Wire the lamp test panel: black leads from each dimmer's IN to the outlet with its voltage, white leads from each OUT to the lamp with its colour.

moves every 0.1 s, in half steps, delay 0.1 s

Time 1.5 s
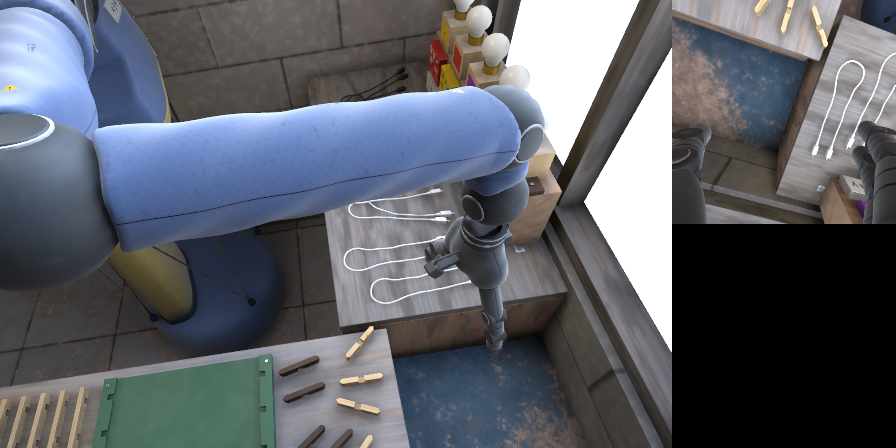C553 R539676338499600500463499593152t500408677i515590678m485590678e442555301

R497496502
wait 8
Rt500501500i500499500m500499500
R497502499t500509500i500491500m500491500e507496505
R497506499t500512500i500488500m500488500e509488508
Rt500511500i500489500m500489500e508494507
Rt500508499i500490499m500490499
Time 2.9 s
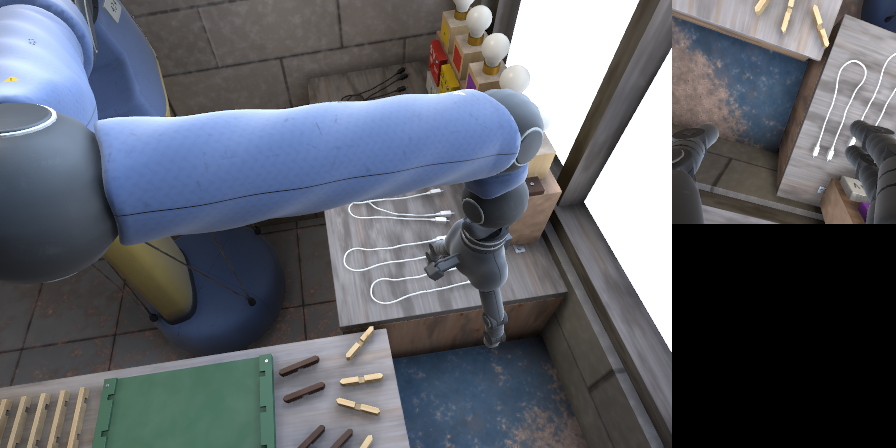C553 R539677338499600500463500593139t500418677i515580679m485580679e443553302

Rt500507499i500489499m500489499
R497496502t500506500i500489500m500489500
Rt500506500i500488500m500488500
Rt500507500i500488500m500488500
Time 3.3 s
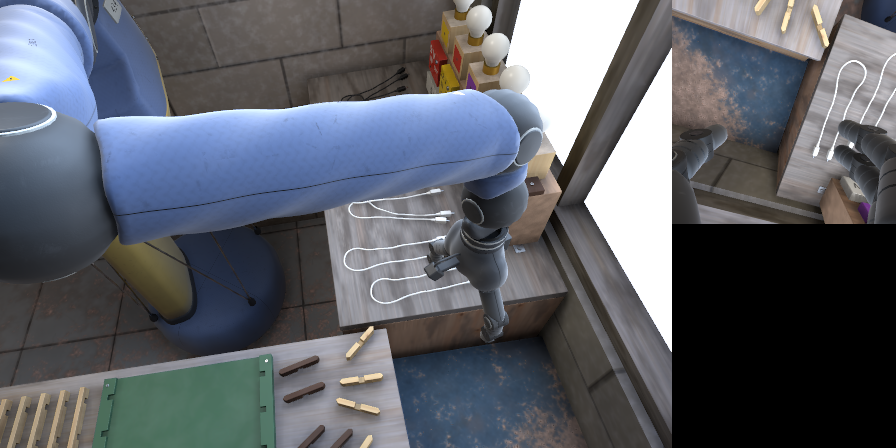C553 R539677338499600500463499593118t500427677i515567678m485567678e443553302

R495494503t500508500i500488500m500488500
R493492504t500508500i500488500m500488500
Rt500509500i500488499m500488499
Rt500509500i500488494m500488494
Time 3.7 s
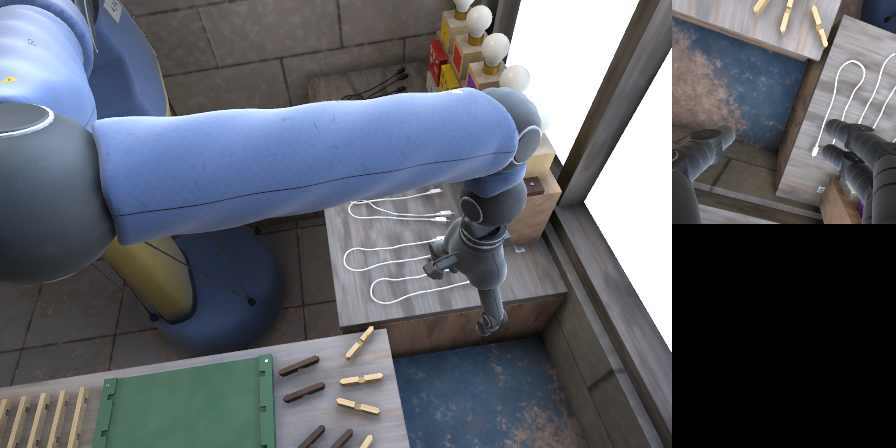C553 R538677339499600500463499593094t500436677i515553678m485553678e443553302

Rt500510500i500488488m500488488
Rt500510500i500487484m500487484
Rt500510499i500489488m500489488
Rt500512491i500490493m500490493
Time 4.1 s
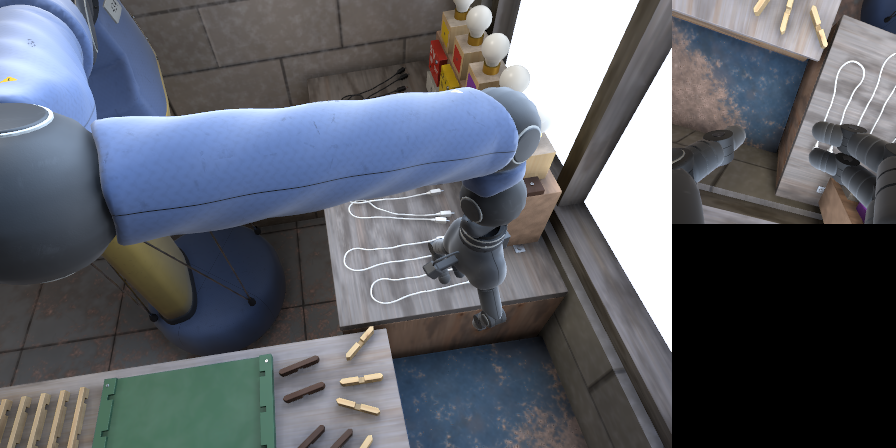C553 R538677339499600500463499593065t500448677i515535664m485535664e443553302

Rt500512487i500490498m500490498
Rt500512484
R497492499t500511489i500495500m500495500
R497484499t500508494i500495500m500495500e504488502
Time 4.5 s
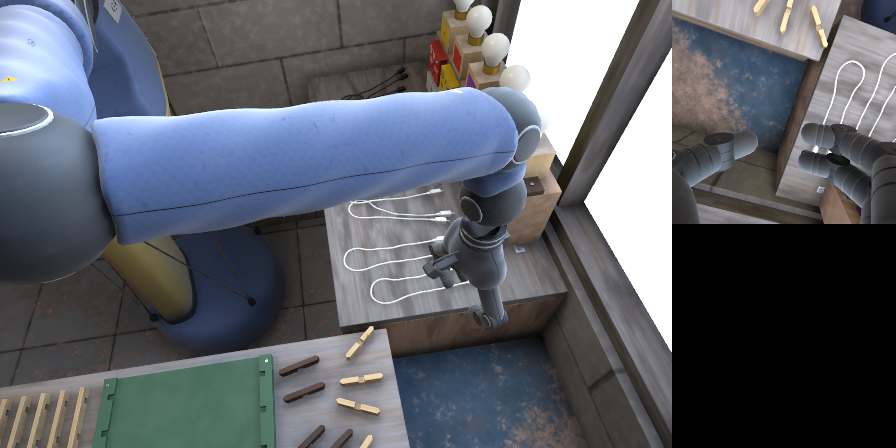C553 R538676338499600500463499593037t500465660i515524660m485524660e442553302

R497472502t500507499e506474503
R497458502t500505500e505464501
R497450502t500506500e504458502
R497446502t500503499i500499499m500499499e501458502
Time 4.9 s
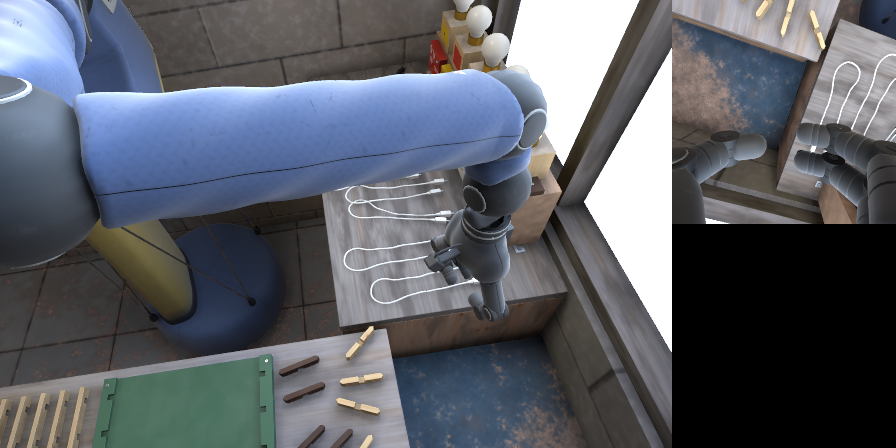C553 R538670338499600500463499593026t500472659i515521660m485521660e442548302

R497450502t500506498i500496498m500496498e503462501
R496452500t500504500i500499500m500499500e505460501
R496454500t500503499i500498499m500498499e505460501
R497454502t500505498i500496499m500496499e505460501
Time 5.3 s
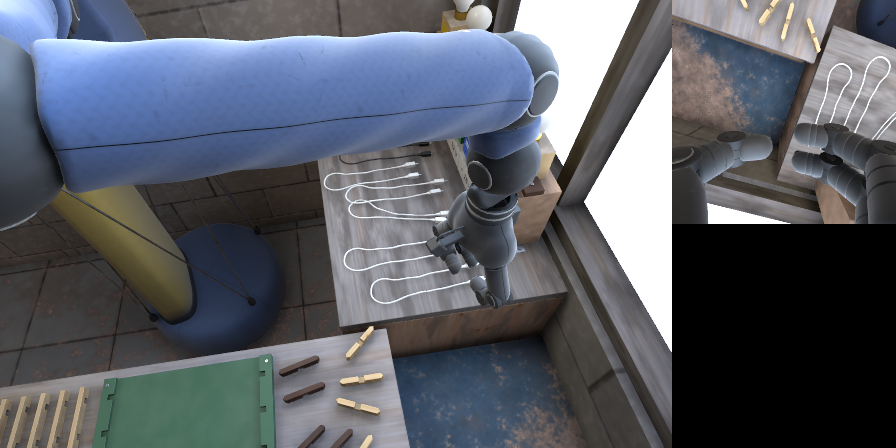C553 R538659338500600500463499593019t500478658i515519659m485519659e442536302

R497452502t500500501i500502501m500502501e505458501
R497450502e504458502
R497456502e504462502
R496460500e505466501
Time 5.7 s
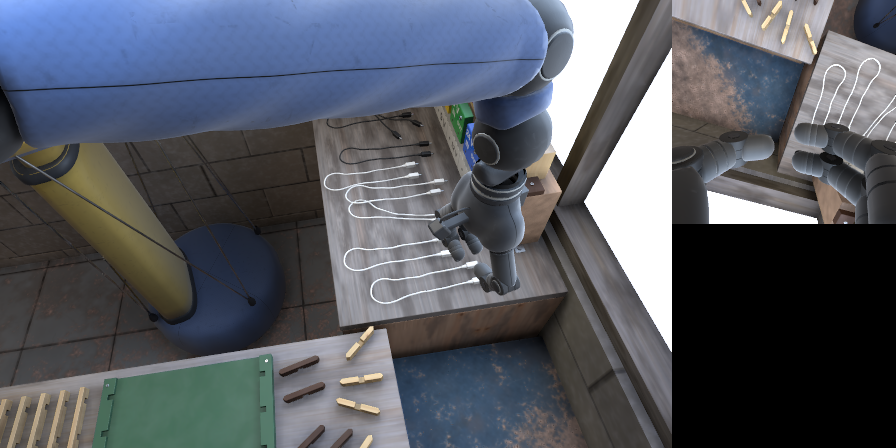C553 R538649339500600500463499593019t500478658i515520660m485520660e442526302

R496456500e505464501
R497454502e505462501
R497454502e505462501
R497454502e505460501
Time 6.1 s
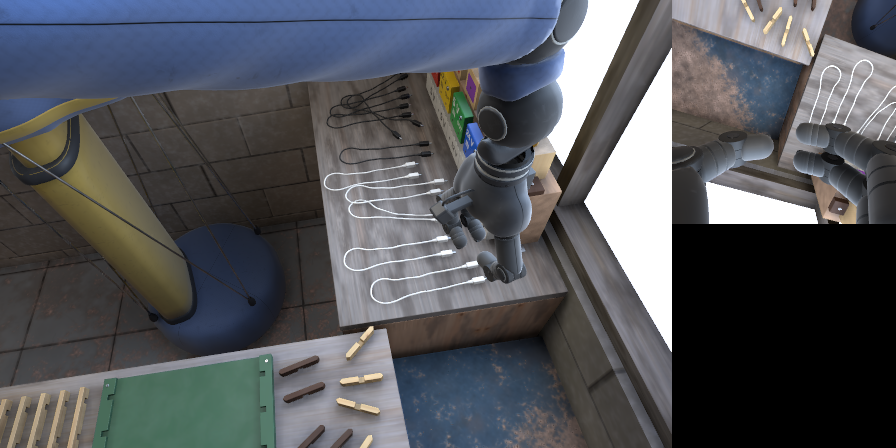C553 R538642338499600500463499593020t500478659i515521660m485521660e442520302

R496456500e505460501
R496468500e508466502
R497482502e505482501
hold
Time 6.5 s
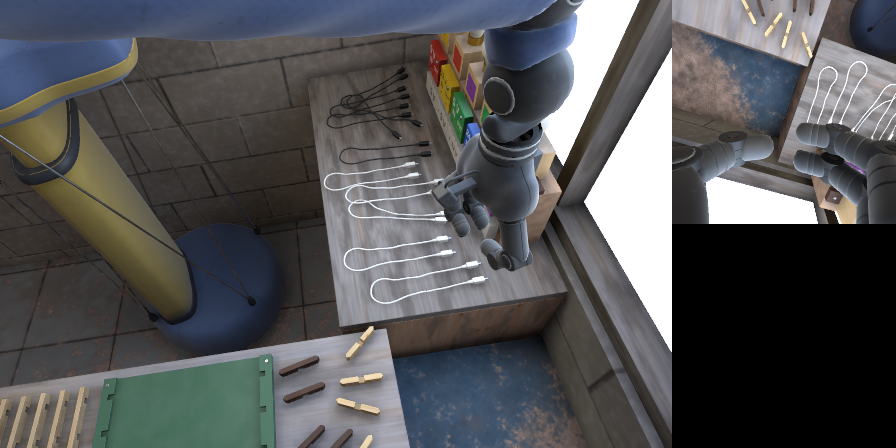C553 R538634338499600500463499593020t500478659i515521660m485521660e443510302

hold
hold
hold
hold
hold
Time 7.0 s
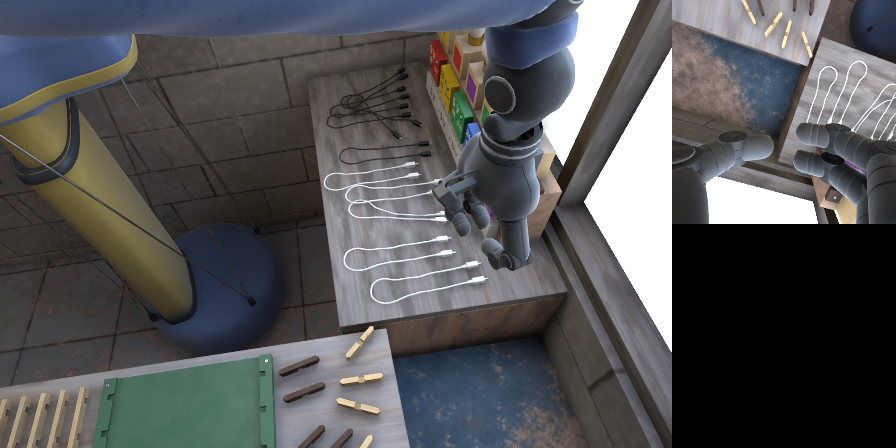C553 R538634338500600500463499593020t500478659i515521660m485521660e442510302

R496494500
R496496500
R495498499
R492498498500502500500
R490498499
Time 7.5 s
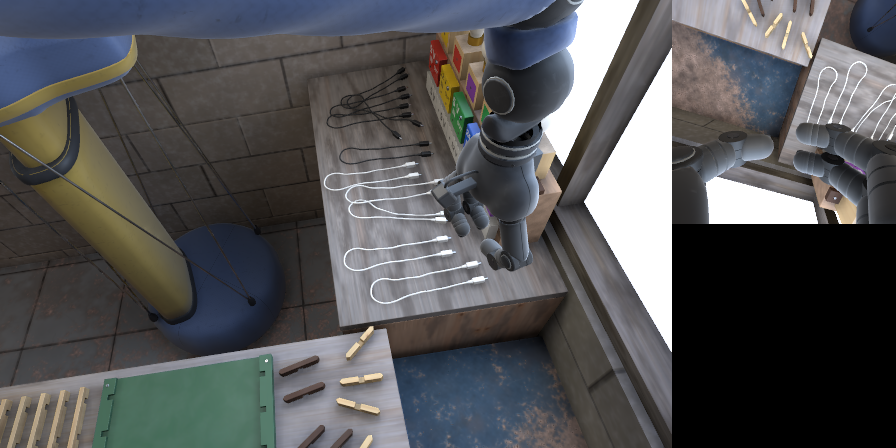C553 R538634338499600500463499593020t500478659i515521660m485521660e442510302

R490498499
R490498499500502500500
R489500497
R488502495500502500500e499502498
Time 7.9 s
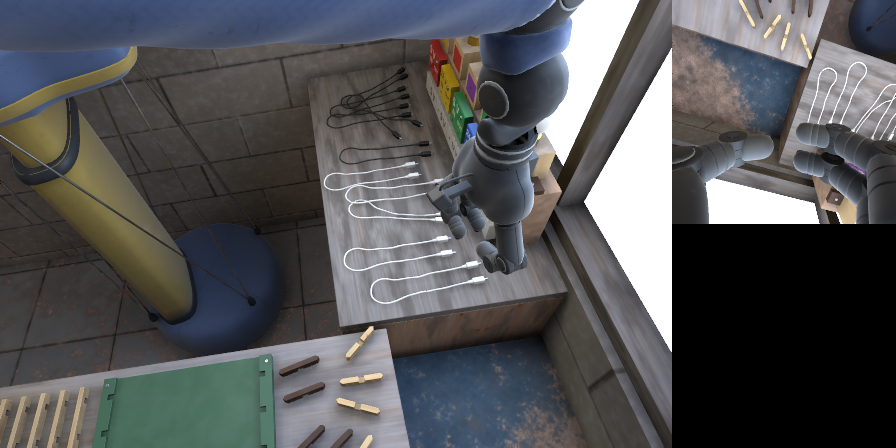C553 R537635337499600501465499593020t500478659i515521660m485521660e441512300

R486502496500502500500
R487500498500502500500
R485504497500504500500
R484504496
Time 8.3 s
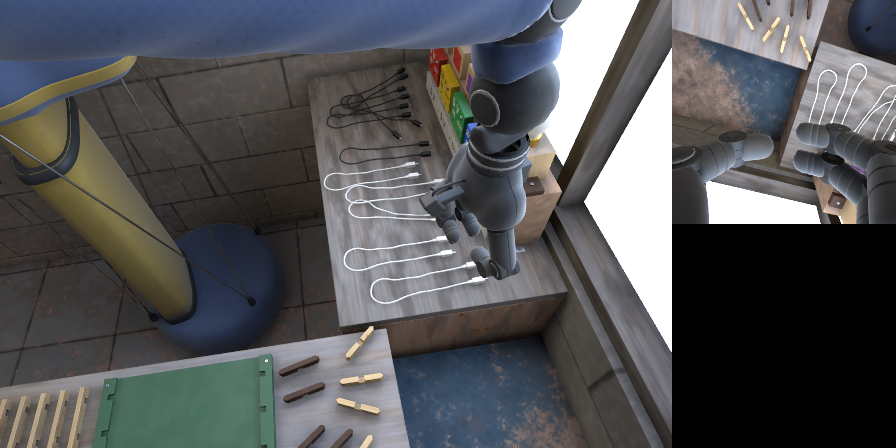C553 R534636336499600501466499594020t500478659i515521660m485521660e439512299

R484504496500502500500
R485504497500504500500
R483506498
R481508499500504500500
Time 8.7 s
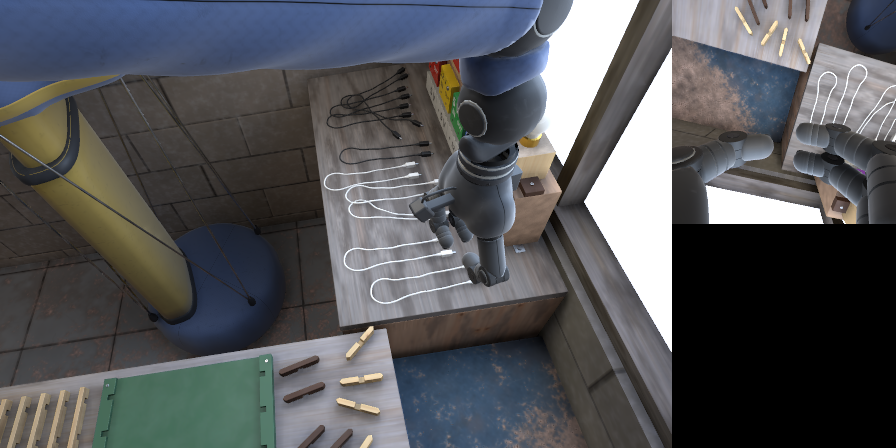C553 R532638335499600501469499595020t500478659i515521660m485521660e437514298

R481508499501504502500e493520492
R479510500501504502500e492524491
R481510499e492522491
R479510500500502500500e492524491
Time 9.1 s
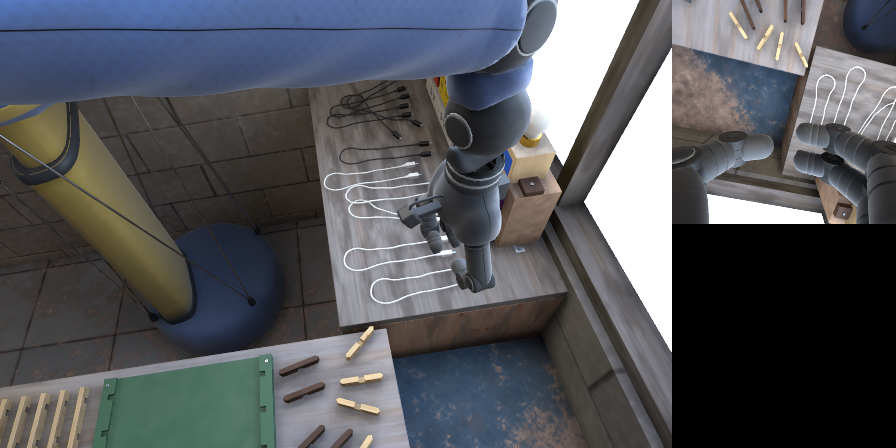C553 R529641335498600502471498596020t500478659i515521660m485521660e435516297

R479512503501504502500e492526491
R480512505501504502500e492528491
R480514505501504502500e492528491
R479514507e492528491
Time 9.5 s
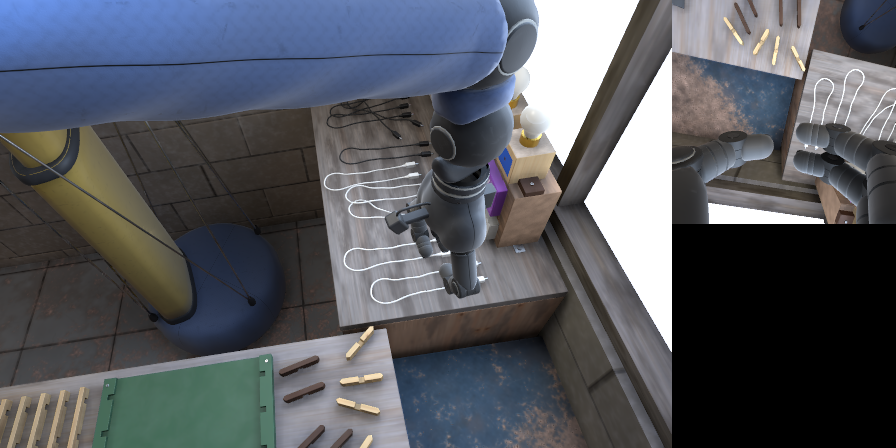C553 R525644336498600502473497596020t500478659i515521660m485521660e433519295

R480514509501504502500e492528491
R480514509e492530491
R479516512503502501500e493528492
R480516514503502501500e497530495
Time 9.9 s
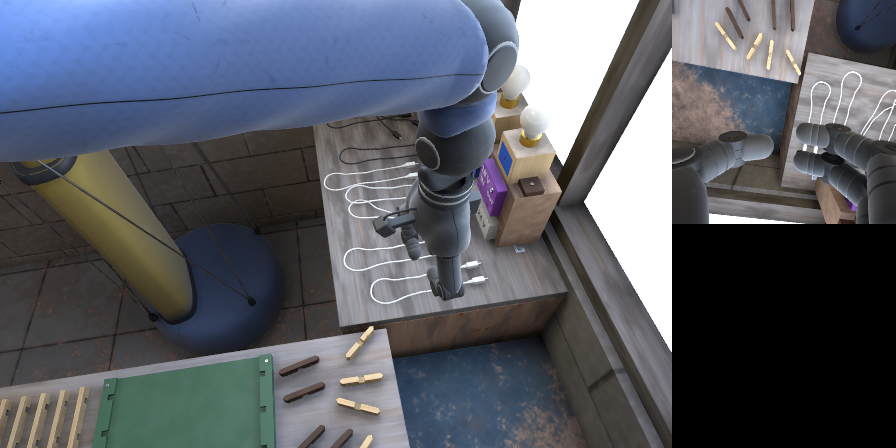C553 R521649338497600504476496597020t500478659i515521660m485521660e430524293

R479516516501504502500e496532493
R479518516e497528495
R480518518501502502500e501526497
R481518520503502501500e497530495
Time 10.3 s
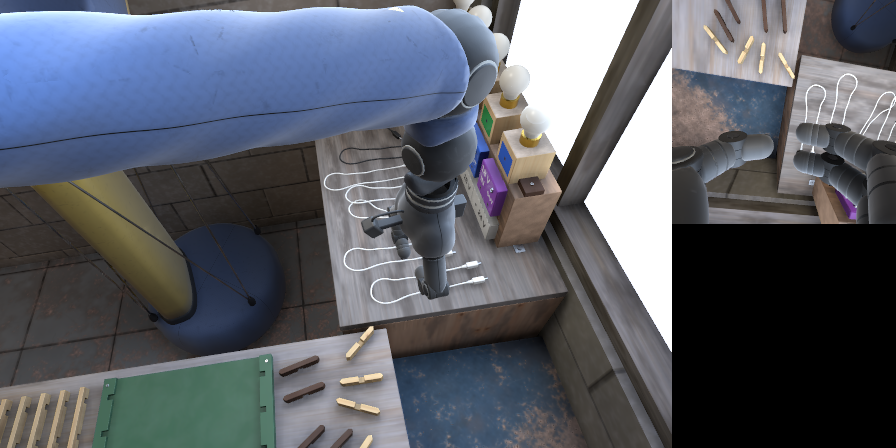C553 R517653341496600505478494597020t500478659i515521660m485521660e429528292

R482514522503502501500e497530495
R482516524e504530500
R483518526501500502500e503530498
R485516527503500501500e505530501
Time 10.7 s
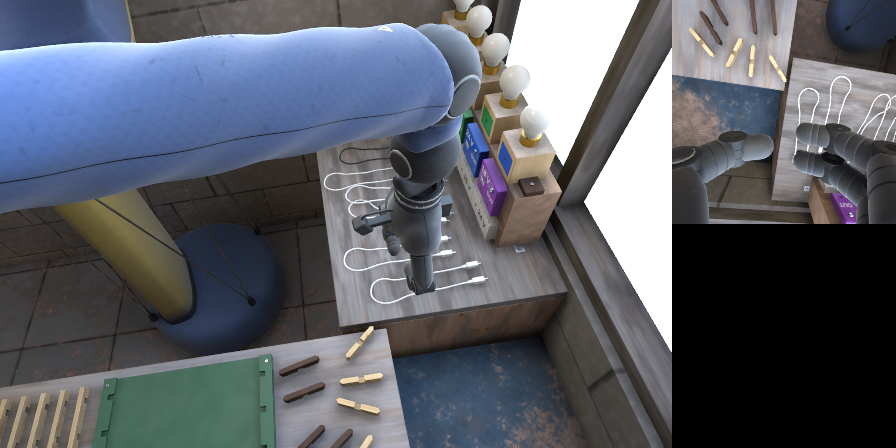C553 R514657345496600506479493597020t500478659i515521660m485521660e429532291

R485516530e505528501
R483516531501500502500e507526500
R486514531501500502500e511526503
R487514533503500501500e507524500
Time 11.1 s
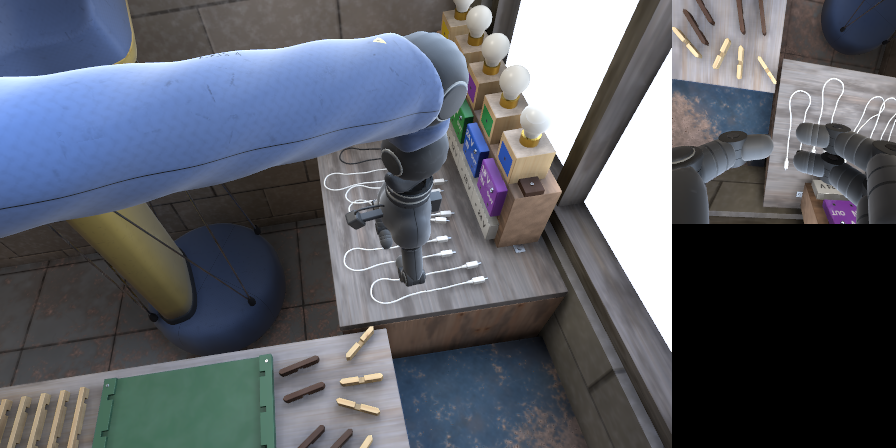C553 R511661351494600507479492597020t500478659i515521660m485521660e430537291

R487514533e508524502
R487512533e512524505
R488510535501498502500e512522505
R488508535e512518505
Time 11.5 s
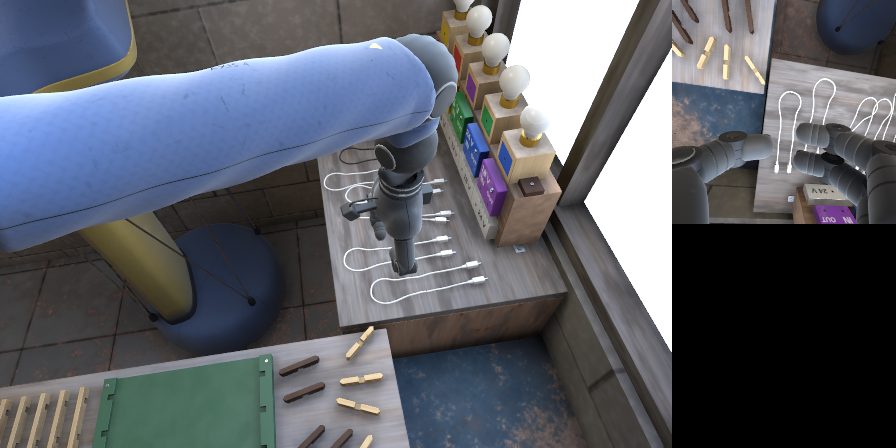C553 R509665359494599509478490597020t500478659i515521660m485521660e432543292

R489508534e513518506
R490508535500498500500e513520506
R490508535
R489506534503498501500
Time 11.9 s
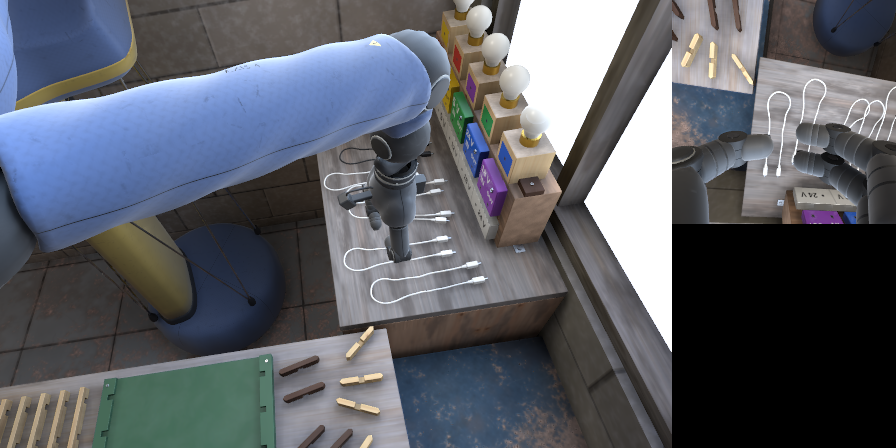C553 R508667366493599509477490597020t500478659i515521660m485521660e435547293

R489504534
R492504534500498500500
R492502534499496498500e518514508
R494500534
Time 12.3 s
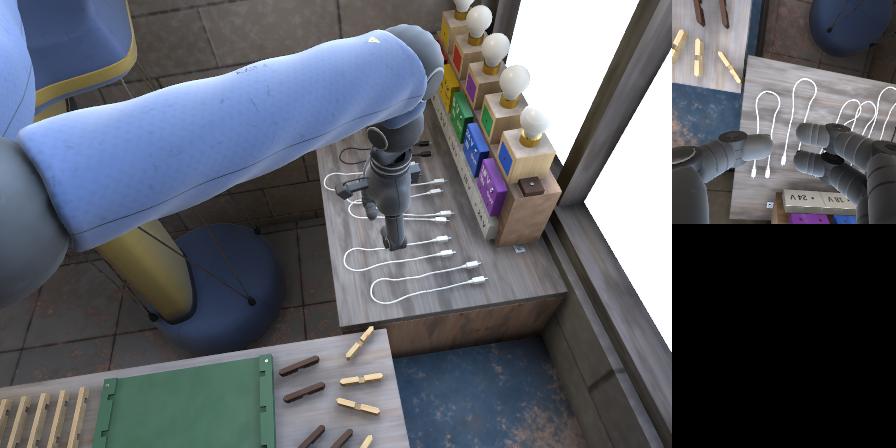C553 R506669372493599509476489596020t500478659i515521660m485521660e437550294

R493500532500496500500
R492502530
R494498529499498498500e516506507
R494498529499498498500
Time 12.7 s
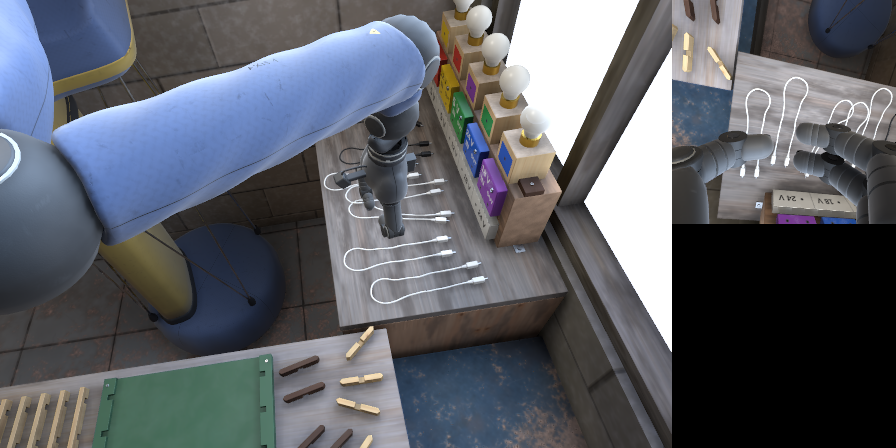C553 R506669379493599509474490596020t500478659i515521660m485521660e440553296

R495496531499496498500
R494496529499496498500e518498508
R493494525499496498500e521480509
R495492528e526478513
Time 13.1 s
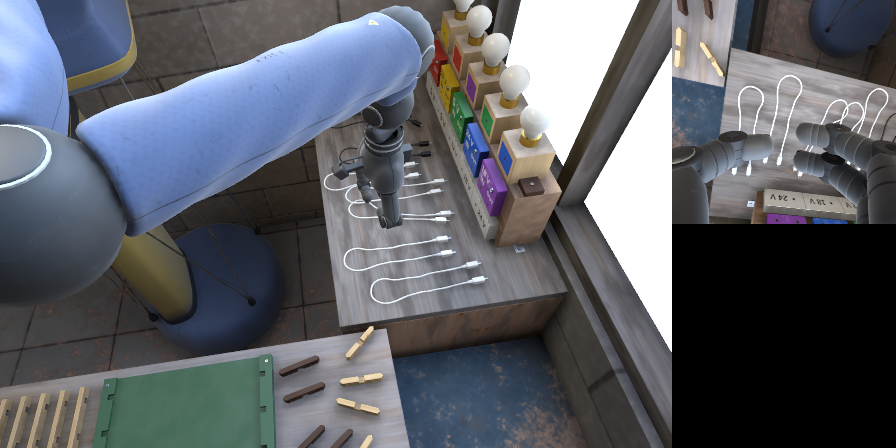C553 R505670384494599508471491595020t500478659i515521660m485521660e443554298

R495490531496496498500e527484515
R493492532496496498500e526484513
R495488531496496498500
R495490528496496498500
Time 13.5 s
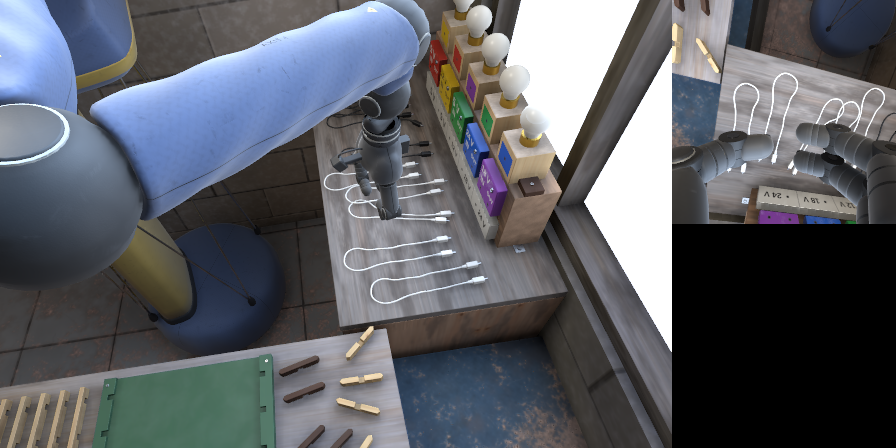C553 R505669389495600506469493595020t500478659i515521660m485521660e448551301

R496492521
R495494515499498498500e510494506
R496492514499496498500e510490506
R496490514498496497500e511492507
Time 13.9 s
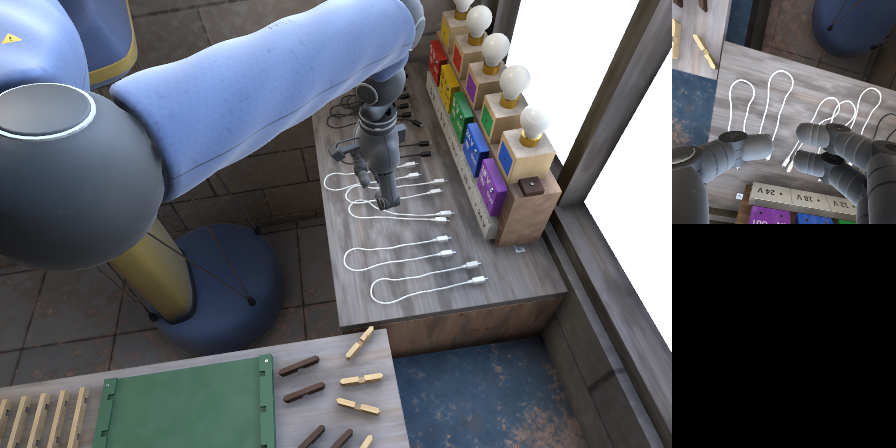C553 R504668392496600505467494594020t500478659i515521660m485521660e451551302

R496492514e511494507
R498492513497498499500
R497492511497498499500
R496494509
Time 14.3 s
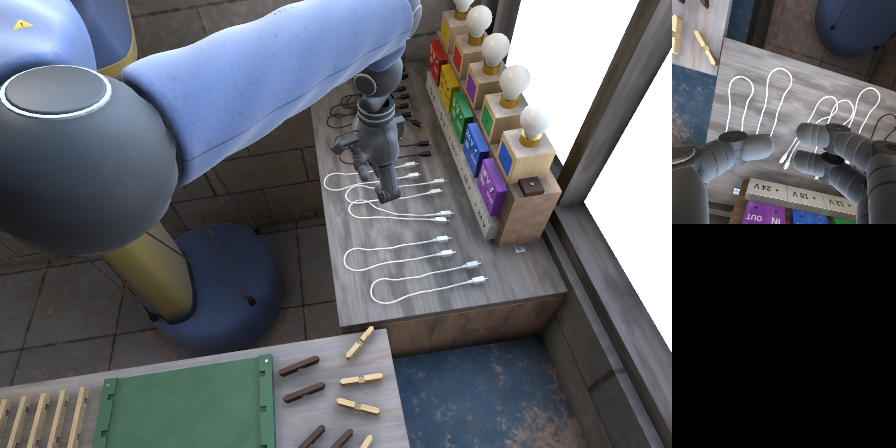C553 R505667394497600503465496594020t500478659i515521660m485521660e454549304

R496492509499498498500e506490503
R498492508
R498492508498498497500
R496494505
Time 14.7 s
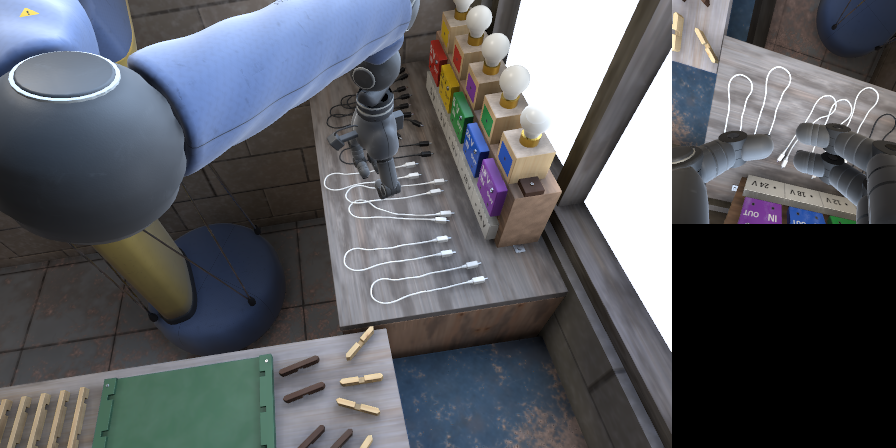C553 R505666396498600502464497593020t500478659i515521660m485521660e455547305

R498494504
R499494505497500499500
R497494506e506492503
R497494506e503492501
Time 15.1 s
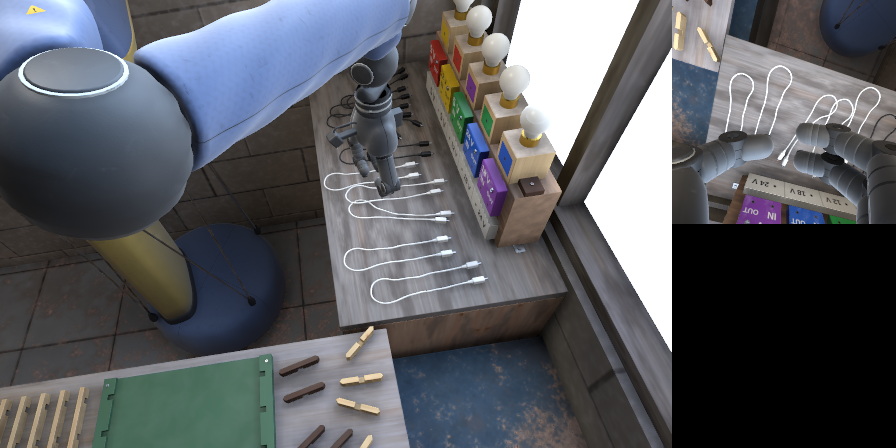C553 R505665397499600500464499593020t500478659i515521660m485521660e457548306

R498494504e499496498
R497496502499498498500e499498498
R497494502
hold
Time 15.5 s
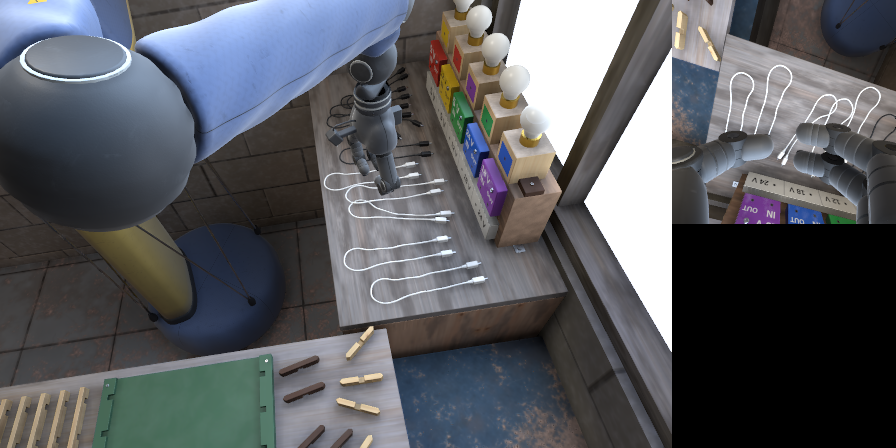C553 R504664397500600500463500593020t500478659i515521660m485521660e457546306

hold
hold
R496512509500502500500t500501500
R494530517500504500500t500503499i500498499m500498499
R489554529500508500500t500502500i500498500m500498500
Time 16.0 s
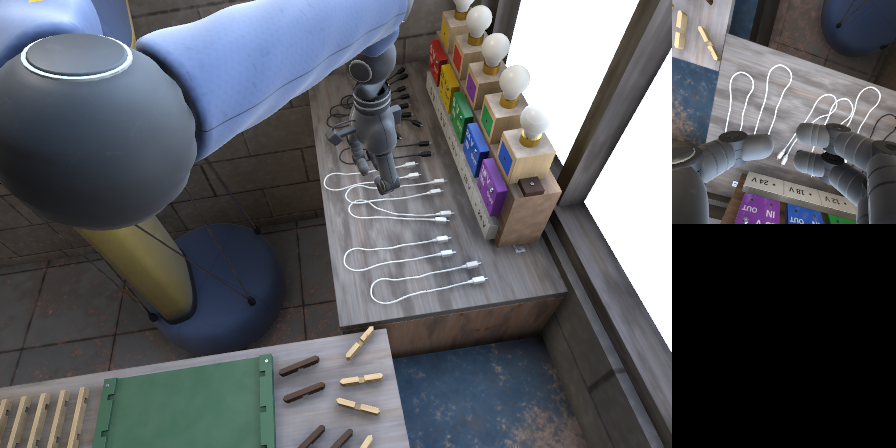C553 R504667398500600500464500593020t500479659i515521660m485521660e460547308

R488576539500514500500t500502499i500498499m500498499
R486592547500520500500t500504498i500496498m500496498
R484600548500524500500t500501500i500499500m500499500e550536547
R483604547501528497500t500499501i500500501m500500501e548536548
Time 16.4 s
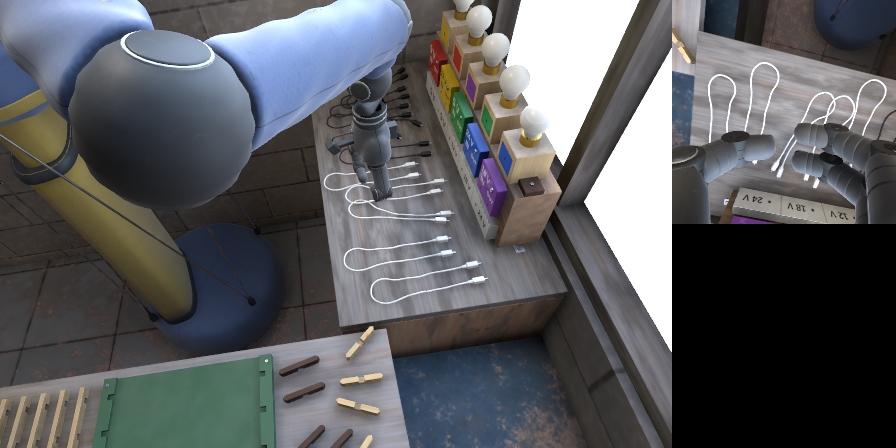C553 R503681405499600500473500596015t500481658i515518659m485518659e468551314

R484600544501530497500
R483596539502528499500
R487588533502526499500
R492566523502520499500
